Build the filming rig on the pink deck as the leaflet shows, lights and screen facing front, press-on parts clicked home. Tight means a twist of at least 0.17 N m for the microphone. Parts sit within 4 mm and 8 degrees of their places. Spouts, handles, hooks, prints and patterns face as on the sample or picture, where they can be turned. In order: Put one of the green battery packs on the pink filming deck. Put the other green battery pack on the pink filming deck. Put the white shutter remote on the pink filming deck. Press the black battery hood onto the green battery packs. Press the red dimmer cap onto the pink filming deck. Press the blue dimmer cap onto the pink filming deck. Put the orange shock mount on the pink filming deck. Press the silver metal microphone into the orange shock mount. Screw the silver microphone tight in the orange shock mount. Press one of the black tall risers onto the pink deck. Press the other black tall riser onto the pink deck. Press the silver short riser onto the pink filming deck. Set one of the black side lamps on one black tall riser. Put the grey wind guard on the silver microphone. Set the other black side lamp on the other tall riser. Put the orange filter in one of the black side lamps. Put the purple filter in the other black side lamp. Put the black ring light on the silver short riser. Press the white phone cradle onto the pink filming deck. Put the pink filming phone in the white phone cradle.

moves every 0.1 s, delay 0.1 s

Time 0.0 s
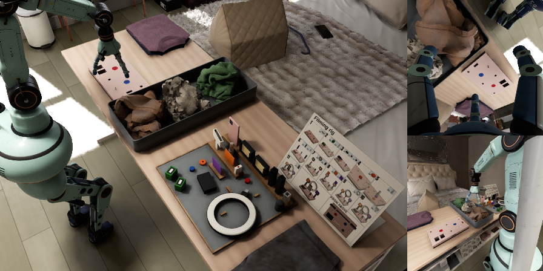C547 R401753582501600500421501562142t500418647i571541647m429541647e329654548

hold
B500499500
B500496500
B501491500
B501486500
B501482500
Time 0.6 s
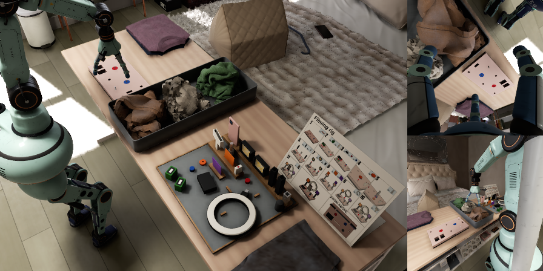C547 R402753581501600500421501562142t500418647i571541647m429541647e331654547

B502478500
B502475500
B502472500
B502469500
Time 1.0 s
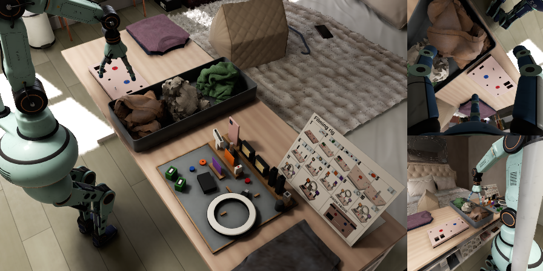C547 R410753576501600500421501562142t500418647i571541647m429541647e339654542

B502466501
B503464501
B503463500
B503463500
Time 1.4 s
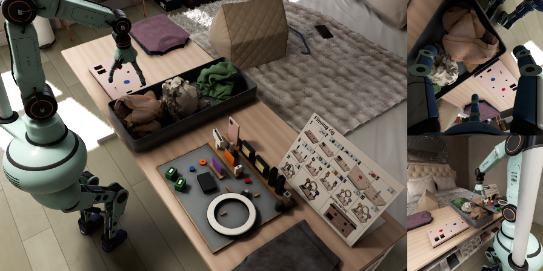C547 R421753568501600500421501561142t500418647i571541647m429541647e351654534

B502462500
B502463500
B503464500
B503465501
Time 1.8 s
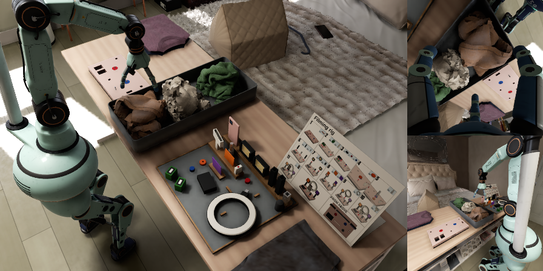C547 R435753558501600500421501561142t500418647i571541647m429541647e364654524

B502466501
B502469500
B502472500
B502475500
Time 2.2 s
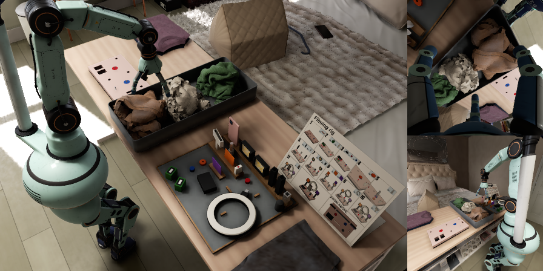C547 R447753550501600500421501561142t500418647i571541647m429541647e376654516

B502479500
B501483500
B501487500
B501491500
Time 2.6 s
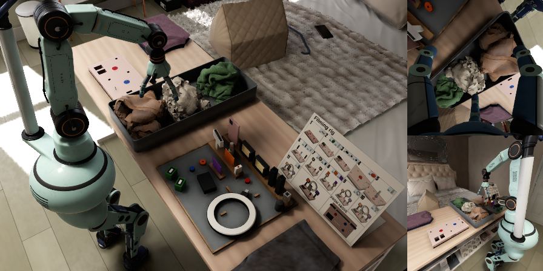C547 R455753545501600500421501561142t500418647i571541647m429541647e384654511

hold
hold
hold
hold
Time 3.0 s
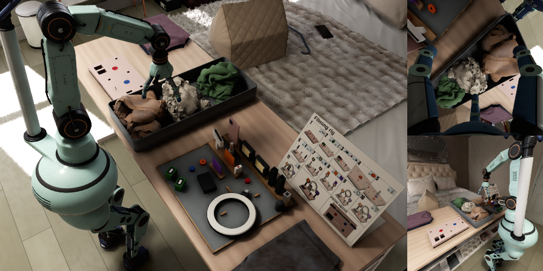C547 R457753544501600500421501561142t500418647i571541647m429541647e386654510

hold
hold
hold
R500491498t500502500i498499500m502499500
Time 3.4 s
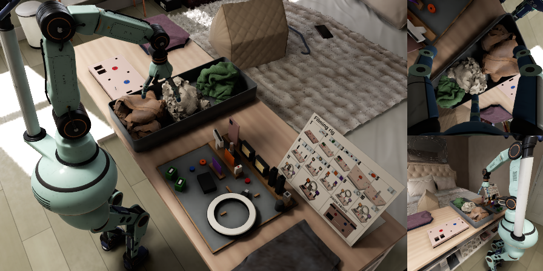C547 R457753544501600500421501561142t500418647i571541647m429541647e386654510

R502486493500501500500t500512500i490494500m510494500
R507496480500502500500i490494500m510494500
R511512467500503500500t500510499i491495499m509495499
R514524461500504500500t500507499i491495499m509495499
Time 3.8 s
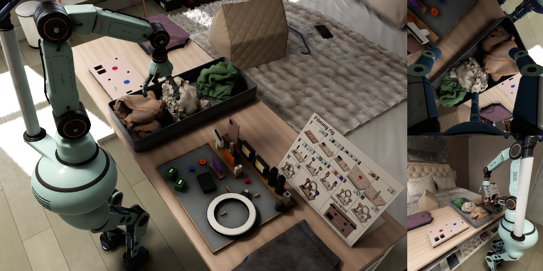C547 R458750540501600500422501562128t500428647i563536647m437536647e385653509

R514528460500505500500t500506500i490495500m510495500
R513530460499505500500t500506500i489494500m511494500
R512530459499504500500t500506500i489494500m511494500
R512530460500504499500t500507500i490494500m510494500
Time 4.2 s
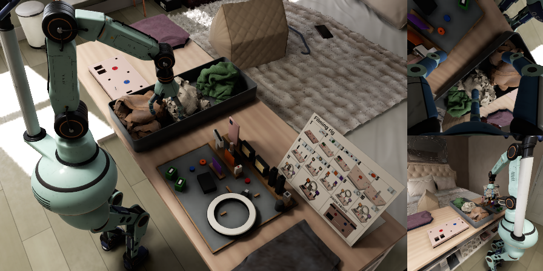C547 R464761523500600500426500568107t500436647i552530647m448530647e391654510

R512531459500505499500t500508500i490494500m510494500
R510531459499505500500t500508500i490494500m510494500
R510530459499504500500t500509500i490494500m510494500
R510530460499504499500t500509500i490494500m510494500
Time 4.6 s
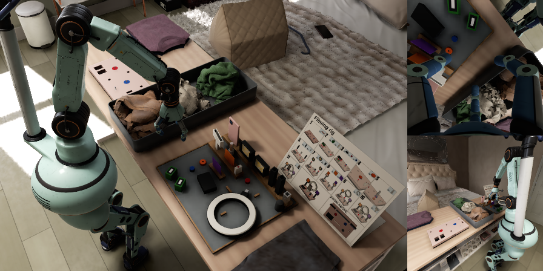C547 R469774505500600501431499572082t500445646i540523647m460523647e402657509

R509530459499504499500t500510500i490494500m510494500
R508530459499504500500t500512500i494497500m506497500
R508530460499504500500t500512500i496497500m504497500
R507532463499504500500t500512500i497498500m503498500
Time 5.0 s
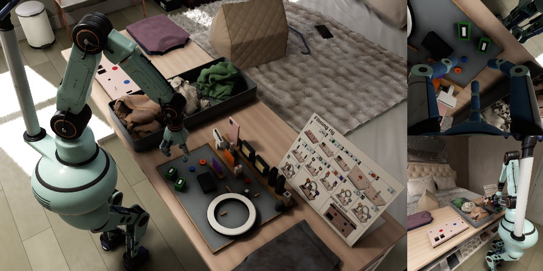C547 R473787487500600501435499576057t500457647i529517647m471517647e416661504

R506532469499504499500t500503499i494497498m506497498
R504528480t500515495i478487491m522487491
R501521491t500504499i495497498m505497498
R500511498t500517495i484490492m516490492
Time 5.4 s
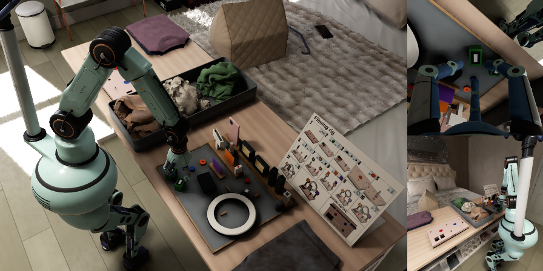C547 R475801474500600500439500580038t500468645i521512645m479512645e429668496

R500504500t500497503i511507505m489507505
R500500500500500500500
hold
hold
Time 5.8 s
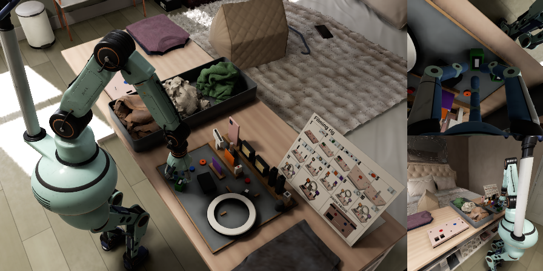C547 R475804473500600500439500579031t500474645i519511645m481511645e431670495

hold
Ri501500500m499500500
hold
R500502500
R499508501
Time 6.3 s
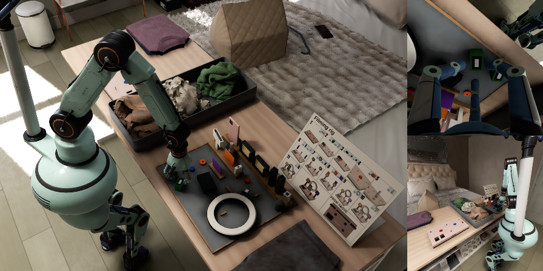C547 R475804473500600500439500579042t500471647i525515647m475515647e431670495

R497515502500500501500
R498518501
R499518500
R499511500
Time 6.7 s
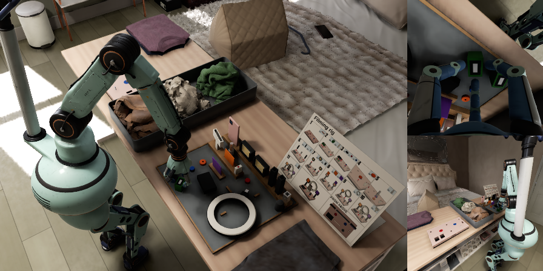C547 R475810474499600500439499579042t500471647i525515647m475515647e434673494

hold
R500500500
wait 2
Rt500505500i495497500m505497500
hold
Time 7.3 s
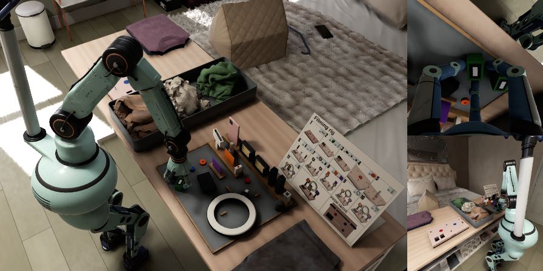C547 R475812474499600500439500579042t500471647i525515647m475515647e436674494

Rt500505500
Rt500505500i495497500m505497500
Rt500504499i495497498m505497498
Rt500510496i487493494m512493494
Rt500515493i480488489m519489489
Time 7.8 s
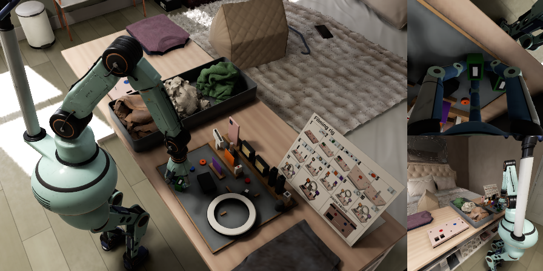C547 R475812474499600500439500579033t500476647i522513648m479512647e436674494

Rt500516492i479488488m520489489
R500498500
R500489500
R499478501i481487489
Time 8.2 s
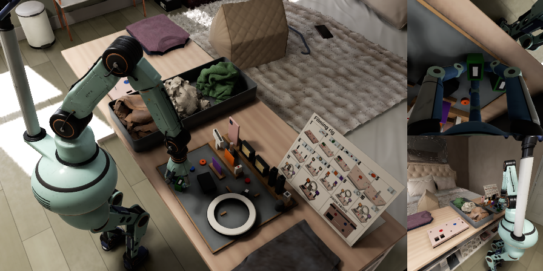C547 R475812474499600500439500579030t500477646i520512646m481511646e436674494

R498465506
R496455512
R492453522500502500500
R488458532500503500500
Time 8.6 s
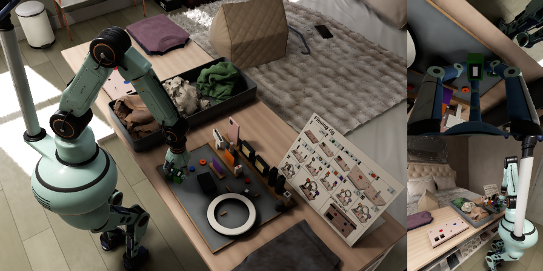C547 R474798476500600500439500580030t500477646i520512646m481511646e425666498

R486468540500503501500
R484476546500503501500
R483483549500504501500
R481487551501504501500
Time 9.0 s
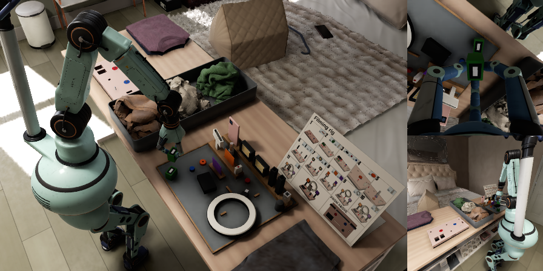C547 R468783493500600499443501582030t500477646i520512646m481511646e408659506

R481489551501504500500
R481489552501504500500
R482489552501504501500
R482489552501504501500
